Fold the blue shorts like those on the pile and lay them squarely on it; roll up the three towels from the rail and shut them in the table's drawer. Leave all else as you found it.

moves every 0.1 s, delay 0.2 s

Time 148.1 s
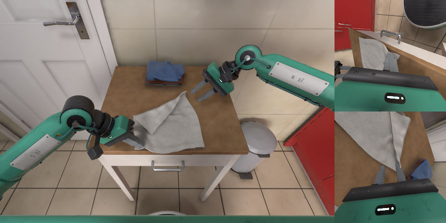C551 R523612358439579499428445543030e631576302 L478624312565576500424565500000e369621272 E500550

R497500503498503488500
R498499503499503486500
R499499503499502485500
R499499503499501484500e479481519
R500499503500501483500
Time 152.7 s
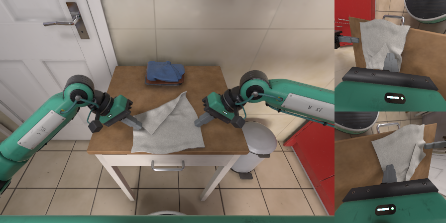C551 R523620330439579500421439500000e641577289 L475621328564577499423564500000e372618279 E500550

L500500499
hold
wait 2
R500500499 L500500499
hold
R500501499 L500501499
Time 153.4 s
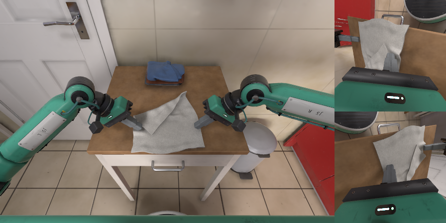C551 R523621330438579500421438500000e641578289 L475622328564577499423564500000e372618279 E500550

hold
hold
R500500499 L500500500
R500501499 L500501499
L500501499
R500500500
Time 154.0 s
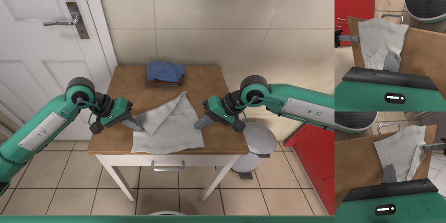C551 R523621330438579500421438500000e641578289 L475622328564577499423564500000e372619279 E500550

R499500500 L499500499
R499501499 L500501499
hold
hold
hold
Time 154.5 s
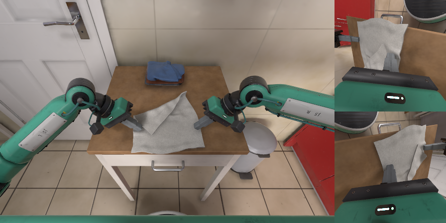C551 R523622330438579500421438500000e641578289 L475623328564577499423564500000e372619278 E500550

R500501499 L499500499
R500503499 L499503499
R500504499 L500504499
R500503499
L500501500
hold
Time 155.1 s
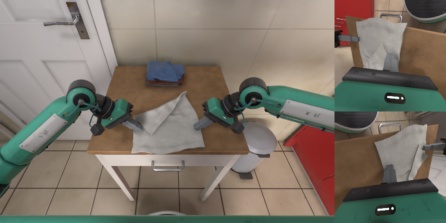C551 R523623330438579500421438499000e641579289 L475624328564577500423564500000e372619278 E500550

R500501499
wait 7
L500500499
R500501498 L500500498
R500501495 L500501496
R500501492 L500501493
R500501489 L500500491
R501501487 L499501489
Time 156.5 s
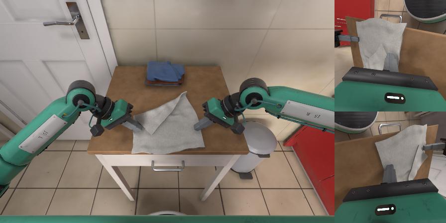C551 R523623329438579500421438499000e641579288 L475624327564576500424564500000e371619277 E500550

R501501486 L499501488
R500501485 L499501487
R500501485 L500501488
R500501485 L500501488
R501501485 L499501487
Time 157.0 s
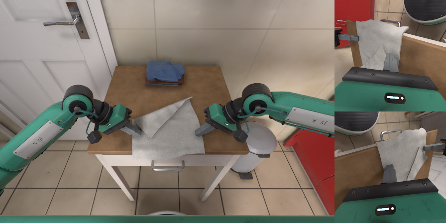C551 R523623322438579500421438499000e643579286 L474624322564576500424564500000e369619274 E500550

R501501485 L499501487
R500501486 L499501487
R500501485 L499501488
R500501486 L499501489
R500501488 L500501490
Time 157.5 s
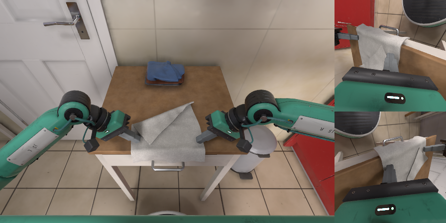C551 R524623316438579500421438499000e645578283 L474624316564576500424564500000e367619271 E500550

R500501491 L500501491
R500501493 L500501494
L500501496
hold
hold
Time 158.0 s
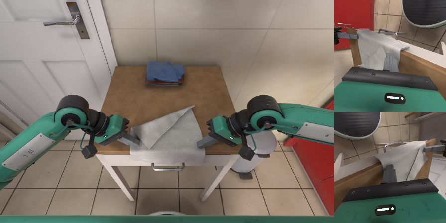C551 R524623312438578500422438499000e646578281 L474624313564576500424564500000e366619270 E500550

hold
hold
hold
E500501
E500510
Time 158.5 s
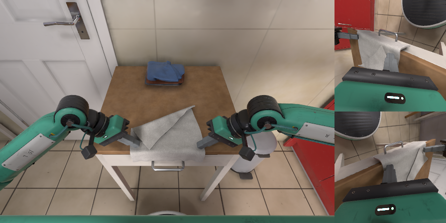C551 R524623312438578500422438500000e646578281 L474624313564576500424564500000e366619269 E500550

E500522
E500527
E500521
hold
hold
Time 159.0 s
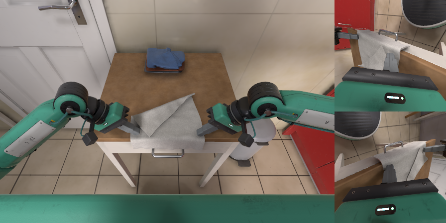C556 R524621313438578500422438500000e646577282 L474622314564576500424564500000e366617270 E500554

hold
hold
hold
hold
hold
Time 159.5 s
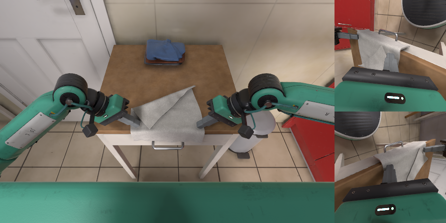C557 R524621313438578500422438499000e646576283 L474622314564576500424564500000e366617271 E500556

hold
hold
hold
hold
hold
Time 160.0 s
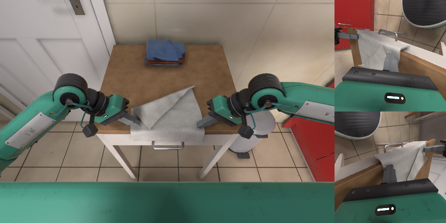C557 R524621313438578500422438499000e646576283 L474622314564576500424564500000e366617271 E500556

hold
hold
hold
hold
R501497498498501501530 L498497498499498499530
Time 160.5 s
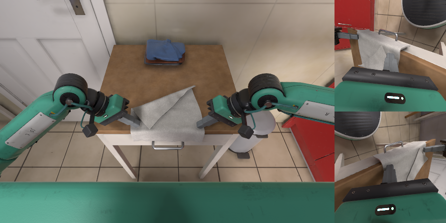C557 R524621313438578500422438499000e646576283 L474622314564576500424564500000e366617271 E500556

R502493499497503503500 L497493498497495497500
R503490499497505506500 L495489497496494496500
R506491500496507507500 L493490498496494495500
R505490500496506507500 L495487498496494495500
R503490499497505505500 L496489498497495496500
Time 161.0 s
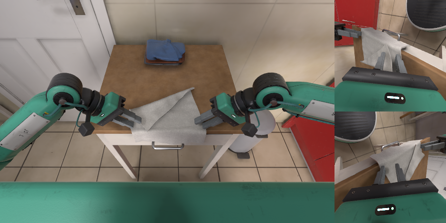C557 R525617313432573501427432508030e649575278 L473617314569572502428569492030e364616267 E500556

R501494499 L498493498
R500497500500501501500
R500499500
hold
hold
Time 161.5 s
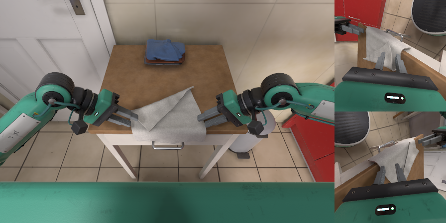C557 R526614313429570502431429513030e651574275 L472615313572570503431571486030e362615266 E500556

hold
hold
B496500500
B483500500
B467500500
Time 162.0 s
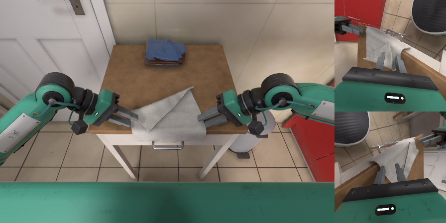C557 R526615313429570502431429513030e651574274 L472615313572570503431571486030e362615265 E500556

B455500500
B450500500
B454500500
B465500500
B482500500
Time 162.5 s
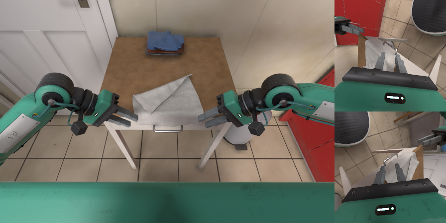C557 R526614314429570502431429512030e651574276 L471614313572570503431571487030e362615267 E500556

hold
hold
hold
hold
R502498498497506503500 L497498497497495497500
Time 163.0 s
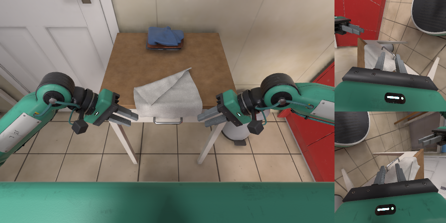C557 R526615314429570502431429513030e650574274 L471615313572570503431571486030e362615265 E500556

R505499500493511507500 L495499500492490493500
R506500499490513509500 L494500500490487491500
R506500499489513509500 L495500500490487492500
R505500500489513508500 L495499499489487492500
R505499500489512508500 L495499500489488492500
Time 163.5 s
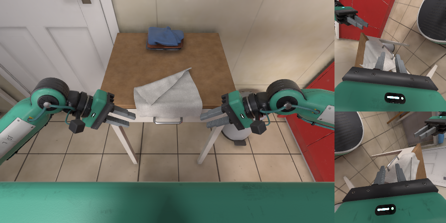C557 R528615314422562506443425533030e654573268 L469615314578562507443575467030e359615257 E500556

R505499500489512508500 L494500500489488491500
R505499500489511508500 L495500500489489491500
R505500499488511508500 L495499499488489492500
R505500500488511508500 L495499500488489492500
R505500500488511508500 L495499500488489492500
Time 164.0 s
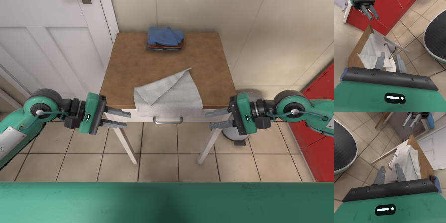C557 R530615314416553511461427556030e656572262 L467615314584553512462573443030e357615249 E500556

R505499500488511508500 L496500500488490492500
R505499500488510508500 L496500499487490491500
R504499500488510509500 L496500500487490491500
R503500500487509509500 L496499500487490492500
R504500500487509508500 L496499500487491492500
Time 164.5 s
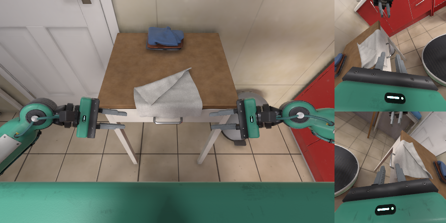C557 R533615315412544517484439577030e658571255 L464615314589543517485561422030e355614240 E500556

R504499500487509508500 L496499500487492492500
R503499499487509508500 L497500500486492492500e503504488
R502500499486509508500 L497500500486491492500
R502500500486508508500 L497500500486491492500
R503500500486508508500 L497500499486492492500
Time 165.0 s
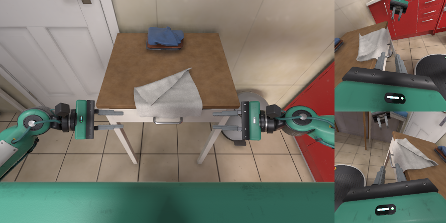C557 R535615315409534523509461592030e659570251 L462615315591534523509539408030e356615231 E500556

R503500500486508508500 L498500500486493492500
R502501500486508509500 L498501500486493491500
R502502500486507509500 L497501500486493491500
R502502500486507509500 L497502500485493491500
R503502500485507509500 L497502500485493491500
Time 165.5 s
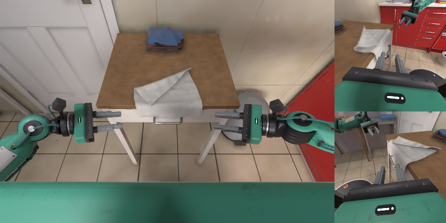C557 R536616315408527528526489596030e659572248 L461616315592527528526511404030e357616226 E500556

R502502500485507509500 L497502500485493491500e504504490
R502503500485506509500 L498502500485493491500
R502503499485506509500 L498503500485494491500
R502503500485506509500 L498503500485495491500
R502503500485506510500 L497504500485495490500
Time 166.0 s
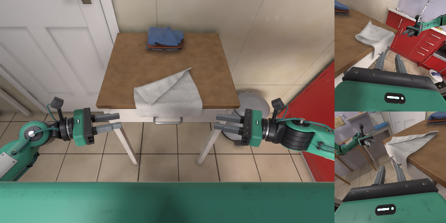C557 R538617316408521532536518592030e659573246 L460617315592520533537483409030e358617222 E500556

R502503500485505510500 L498503500485495490500
R502504500485505510500 L498503500484495490500
R502503500486505509500 L498503500485495491500
R501502500491503506500 L499503500491497494500
R500500499 L500501499497499498500
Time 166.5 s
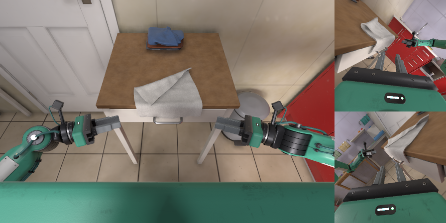C557 R539619316408514537538549578030e659576244 L458619316592514537539451422030e359617218 E500556

hold
hold
R500501499494502504500 L499501500494498496500e503503498
R501503500487504508500 L498503500487497492500
R501504500484504510500 L498504500484496490500
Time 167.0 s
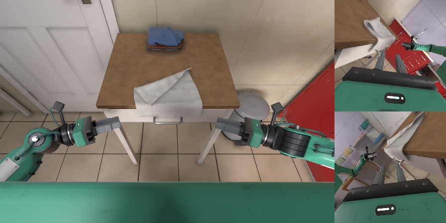C557 R539620316408512537538555575030e658577244 L458620316591513538539445426030e359617217 E500556

R501504500484504509500 L499503501485496491500
R501505500484504509500 L499504501484497491500
R501504501484503509500 L498504501484497490500
R501503501485503510500 L499504500484497490500
R500503501485503510500 L500503500484498491500e493492504
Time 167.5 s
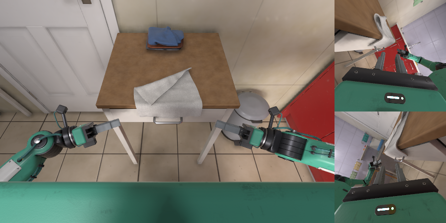C557 R540622317409508541531579552030e658580243 L458622317591508542531421448030e359617216 E500556

R500504500484503509500 L499503500485498491500e487486509
R500503501484502509500 L499503501484498491500e487485510
R500503501484502509500 L499504501484498491500e489487510
R500503501485502509500 L500503501484498491500e490488510
R500503500485502509500 L500503501485498491500e491490510
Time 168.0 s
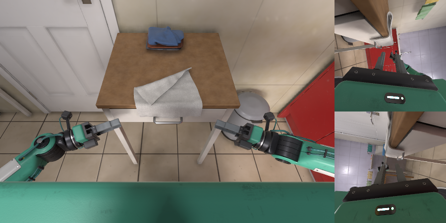C557 R540624318410505543518595525030e657582243 L457624317590505544518405475030e356613218 E500556

R500503501484502509500 L500503501485498491500
R500503501484502509500 L500503502484498491500e494492509
R500503501485502509500 L500503501484499491500
R500503502484502509500 L499503501484499491500e493490511
R500503502484502509500 L500503502484499491500
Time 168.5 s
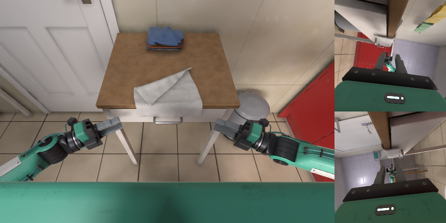C557 R540627319411503545500600494030e657583245 L457626318589503546500400507030e351607223 E500556

R500504502484501509500 L500503502484499491500e495492511
R500503502485501509500 L500503502485499491500e496493510
R500503502485502509500 L500503502485498491500
R500504502484502509500 L500504503484498491500e496495510
R499504502484501510500 L500504502484499491500e495493512
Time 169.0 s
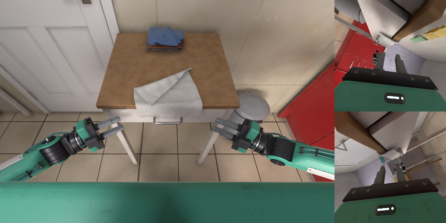C557 R540629320412502547484592466030e656585246 L458629320588502548483408534030e349604228 E500556

R499503503485501510500 L500503503484500491500e496494512
R499503502485501509500 L500503502484500491500e497494511
R500503502484501509500 L500503502485499491500e497494511
R500503503484501509500 L501504502485499490500
R499504503484501510500 L501504503484499490500e498496512
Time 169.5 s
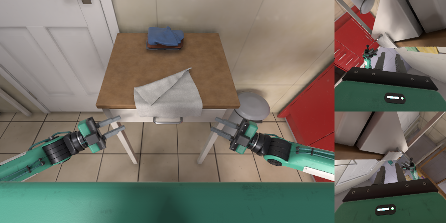C557 R539631322412501548468575441030e655586248 L458631321587501549468425558030e347600234 E500556

R499504503484501510500 L500503503484500491500e497493514
R499504503485501509500 L500503503484500491500
R499504502485501509500 L501504503484500491500
R499503502484500509500 L502504503484500491500
R499503503484500510500 L501503503484500491500
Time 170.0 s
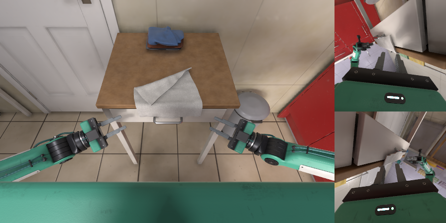C557 R539633323413500550456548424030e655588250 L458633323587500550456452576030e346597240 E500556

R499504503485500509500 L500503503485500491500
R499502502491500505500 L500502502491500495500
R500500500
hold
R500499499500500500500 L500499498500500500500
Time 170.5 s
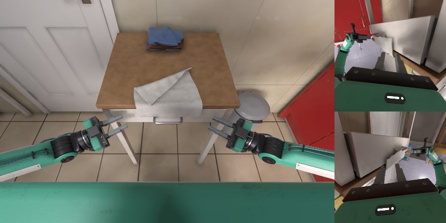C557 R538635325413500549452526416030e654588252 L459635325587500550452474584030e344592248 E500556

L500499499
hold
R500499499500501500508 L500499500500499500508
R499499499500502500500 L501500499500498500500
R498500499499504501500 L502500499499496499500e502504499
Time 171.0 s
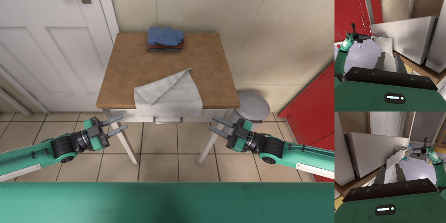C557 R539635325413500549452526416030e654588253 L459635325587500550452474584034e344592248 E500556

R496500500498508502500 L504500500498492498500
R494499501498512502500 L507500502498488498500e508523485
R492499501497516502500 L509501501497484497500e515538472
R492500501497517503500 L509501501496482497500e524549459
R492501501497518504500 L508502501496481496500e536557447
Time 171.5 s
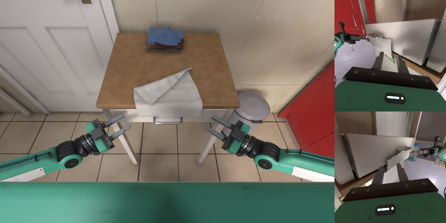C557 R537635325421499561440523423038e653593249 L461635325579500562440478577038e346598245 E500556

R493500501497519504500 L507502502497481496500e546558445
R492500501497519504500 L507502502497481496500e546549456
R492501502497519504500 L508503502497481496500e542539471
R492501502497519504500 L508503502497481496500e538532483
R492501502497519504500 L508503502498482496500
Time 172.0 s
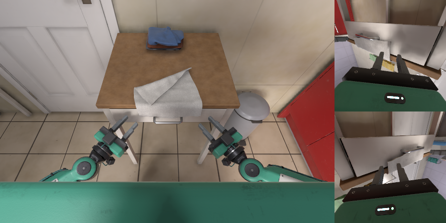C557 R532635327445499584417513446038e644612239 L465636327554499584417487554038e364624222 E500556

R492501501498518504500 L509502501498482495500
R492500501499518505500 L509502501498482495500
R493500501499517505500 L508501501498483495500
R493500501499515504500 L507501501499485496500
R495500500500510502500 L505500500500490497500
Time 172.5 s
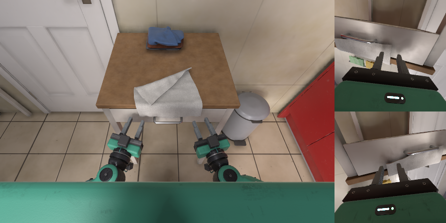C557 R528636328478500598402503478038e623634233 L470638328521500598402497521038e391642212 E500556

R497500499500506501500 L503500500500494498500
R499499499500503501500
L500499499500499500500
L499499499
hold
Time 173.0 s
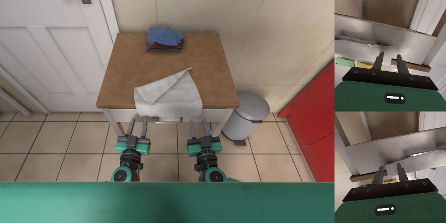C557 R527636328489500599401500489038e615640231 L472638328510500599401500510038e400646210 E500556

R500499500
R500498501 L500500501
R501497503 L501502503
R502496505500501500500 L501503505
R503495506 L501504506500499500500
R503495507 L501505507
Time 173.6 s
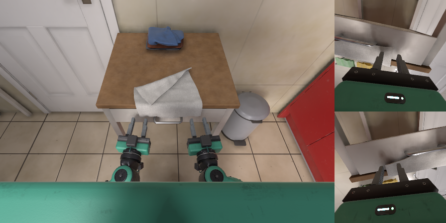C557 R527635330490500599401500490038e615640232 L472639329510500599401500510038e400646211 E500556

R503496507500501500500e501499508 L502504507500499500500
R502496505 L502503506
R501497504 L501503504
hold
hold
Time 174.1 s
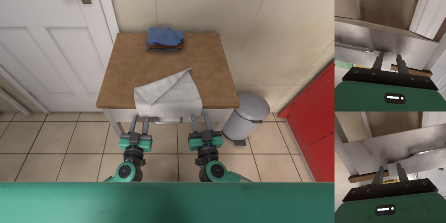C557 R528633333491500600400500491038e616640234 L472642333509500600400500509038e403648213 E500556

R500499499
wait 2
L500499500
R500499500
R500499501
hold
R499499501 L500499500
